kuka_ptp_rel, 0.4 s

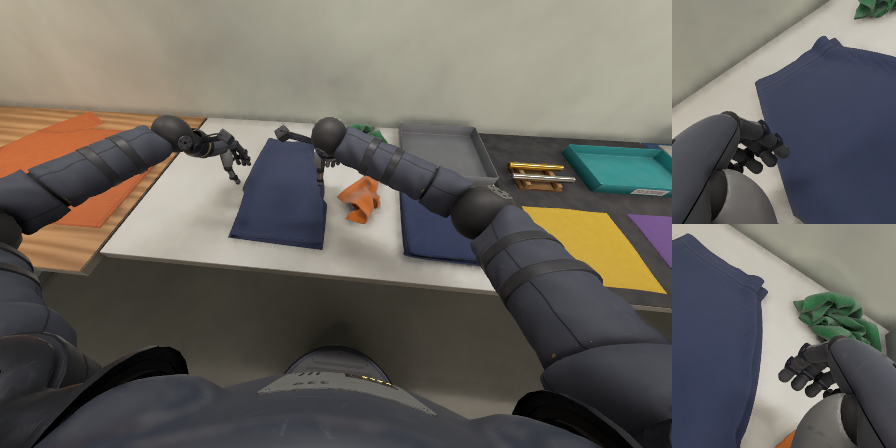R joints 71 2 -74 74 35 -78 72, 629 99 112, 2 13 -99, 100 -2 2, 65, tips 15 7 124, 21 87 125, 4 87 125, -12 88 122, -27 87 110. L joints 73 63 -78 91 69 -49 34, 623 346 102, 2 -14 -99, -100 2 -2, 65, tips 15 -7 124, 21 -87 126, 4 -87 125, -13 -87 122, -27 -89 109. Torso joints 662. Base. Head 6 54. Camera 123 7 563, 58 6 -81, 10 -100 0

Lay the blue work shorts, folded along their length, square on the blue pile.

R: PTP_REL {A1 0.48, A2 -8.03, A3 -11.39, A4 -14.67, A5 2.17, A6 11.60, A7 5.31}
R: GRIP(65.4)
R: SET_little({little_x 0.1, little_y -1.7, little_z 0.1})
L: PTP_REL {A1 -4.66, A2 -4.56, A3 -1.89, A4 -6.68, A5 -2.73, A6 6.65, A7 -0.03}
L: GRIP(64.6)
